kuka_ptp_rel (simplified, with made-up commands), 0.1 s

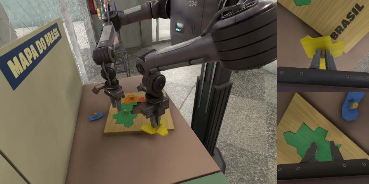R joints 81 28 -104 91 -71 -8 134, 465 -110 884, -1 0 -100, 30 -95 0, 36. L joints 90 33 -116 115 -66 -11 86, 367 116 903, 0 1 -100, -100 -10 0, 12. Torso joints 811. Base. Camera 614 534 1382, -34 -77 -54, -89 45 -9

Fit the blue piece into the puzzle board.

R: PTP_REL {A1 0.31, A2 -0.45, A3 -0.06, A4 -4.38, A5 0.25, A6 1.64, A7 -3.68}
L: PTP_REL {A1 -1.69, A2 -5.28, A3 2.16, A4 -2.48, A5 -1.89, A6 -0.35, A7 9.03}
L: GRIP(0.4)
